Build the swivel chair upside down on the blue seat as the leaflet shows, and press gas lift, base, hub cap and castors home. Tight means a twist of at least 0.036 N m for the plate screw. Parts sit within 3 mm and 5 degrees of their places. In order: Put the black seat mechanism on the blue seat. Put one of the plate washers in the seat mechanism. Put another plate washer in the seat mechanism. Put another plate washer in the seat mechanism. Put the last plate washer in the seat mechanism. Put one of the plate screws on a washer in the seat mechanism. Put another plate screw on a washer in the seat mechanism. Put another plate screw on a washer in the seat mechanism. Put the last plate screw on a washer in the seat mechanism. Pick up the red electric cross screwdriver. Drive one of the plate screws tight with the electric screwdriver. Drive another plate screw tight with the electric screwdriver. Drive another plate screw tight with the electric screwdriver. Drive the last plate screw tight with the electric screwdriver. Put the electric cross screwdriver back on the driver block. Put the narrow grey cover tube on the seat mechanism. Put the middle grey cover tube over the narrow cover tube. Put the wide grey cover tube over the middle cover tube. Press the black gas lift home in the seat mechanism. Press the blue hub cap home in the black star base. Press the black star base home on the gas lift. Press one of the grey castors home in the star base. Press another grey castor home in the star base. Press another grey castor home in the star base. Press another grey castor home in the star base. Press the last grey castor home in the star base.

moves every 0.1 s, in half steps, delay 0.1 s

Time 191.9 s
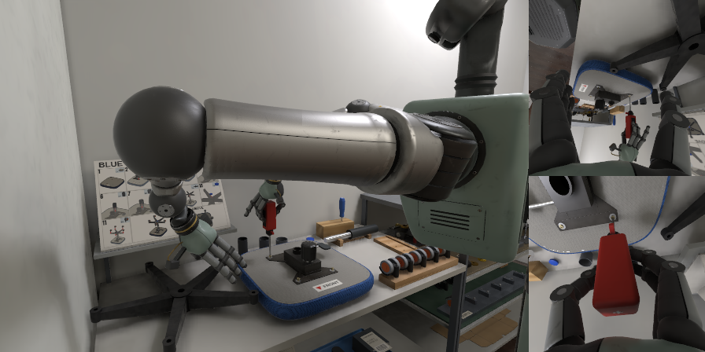C509 R501580513486595529408498462035t500472644i523524646m500526646r477579645e581488498 L465584422532584544420500560126t500576645i523426647m500426647r477426647e474499326

hold
hold
hold
hold
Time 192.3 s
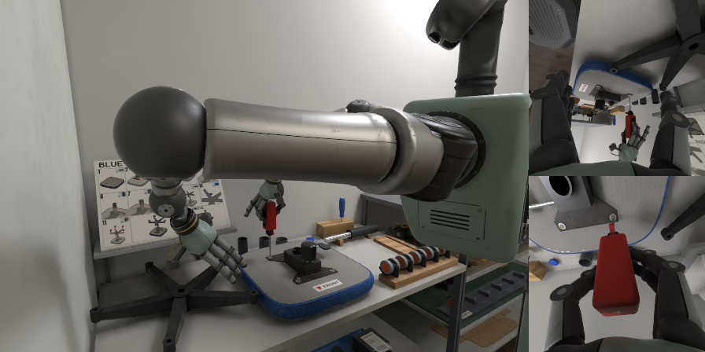C509 R501580513486595529408498462035t500472644i523524646m500526646r477579645e581488498 L465584422532584544420500560126t500576645i523426647m500426647r477426647e474499326

hold
hold
hold
hold
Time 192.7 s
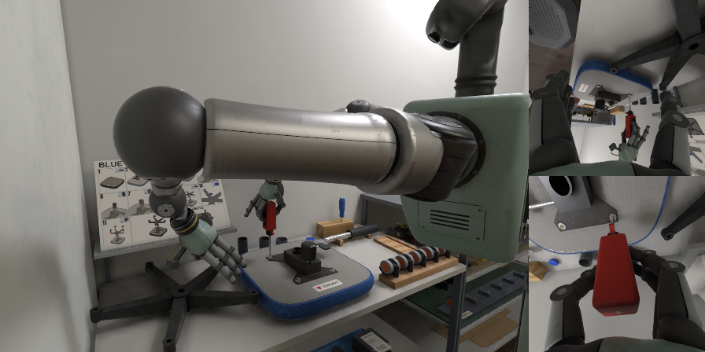C509 R501580513486595529408498462035t500472644i523524646m500526646r477579645e581488498 L465584422532584544420500560126t500576645i523426647m500426647r477426647e474499326

hold
hold
hold
R504508499
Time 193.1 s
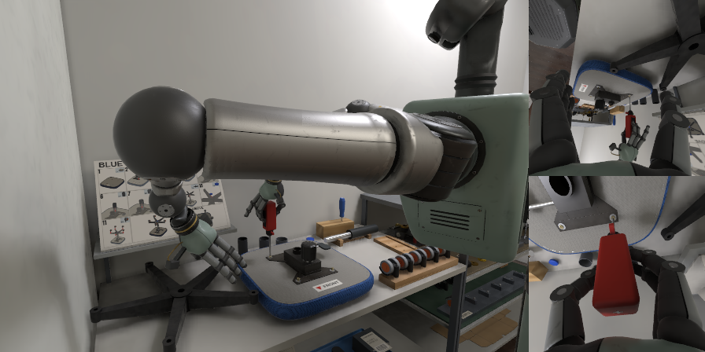C509 R501580513486595529408498462035t500472644i523524646m500526646r477579645e581488498 L465584422532584544420500560126t500576645i523426647m500426647r477426647e474499326

hold
R506508498
hold
hold
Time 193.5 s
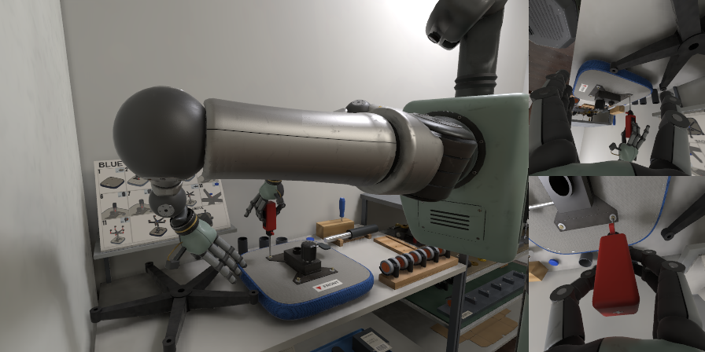C509 R501581513486595529408498462035t500472644i523524646m500526646r477579645e581488498 L465584422532584544420500560126t500576645i523426647m500426647r477426647e474499326

R504508501
hold
hold
hold
